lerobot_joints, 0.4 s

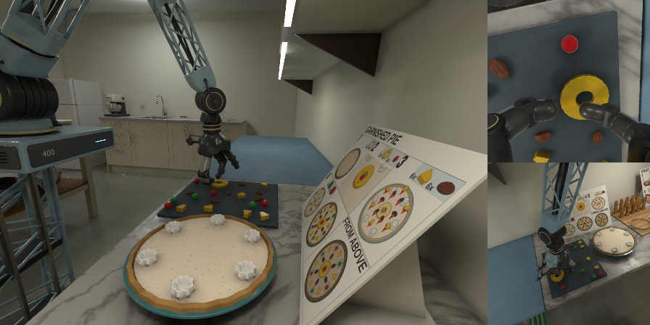R joints 6 33 22 124 -19 23 -40, 584 143 39, 3 10 -99, 34 94 10, 26, tips 0 -26 158, 30 125 157, 0 23 160, -30 125 157. Torso joints 522. Camera 714 -603 305, -4 97 -25, 100 5 3
{"j1.pos": 6.2, "j2.pos": 33.4, "j3.pos": 22.4, "j4.pos": 124.0, "j5.pos": -18.7, "j6.pos": 22.7, "j7.pos": -40.5, "grip.pos": 17, "thumb_x.pos": 0.0, "thumb_y.pos": -26.0, "thumb_z.pos": 157.7, "index_x.pos": 30.3, "index_y.pos": 124.6, "index_z.pos": 156.7, "middle_x.pos": 0.0, "middle_y.pos": 23.4, "middle_z.pos": 160.0, "ring_x.pos": -30.3, "ring_y.pos": 124.6, "ring_z.pos": 156.7, "t1.pos": 521.9}

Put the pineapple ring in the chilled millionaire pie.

{"j1.pos": 5.1, "j2.pos": 35.0, "j3.pos": 21.1, "j4.pos": 124.1, "j5.pos": -19.7, "j6.pos": 20.8, "j7.pos": -39.8, "grip.pos": 17, "thumb_x.pos": 0.0, "thumb_y.pos": -26.4, "thumb_z.pos": 157.3, "index_x.pos": 30.3, "index_y.pos": 124.4, "index_z.pos": 156.3, "middle_x.pos": 0.0, "middle_y.pos": 23.0, "middle_z.pos": 159.9, "ring_x.pos": -30.3, "ring_y.pos": 124.4, "ring_z.pos": 156.2, "t1.pos": 522.0}
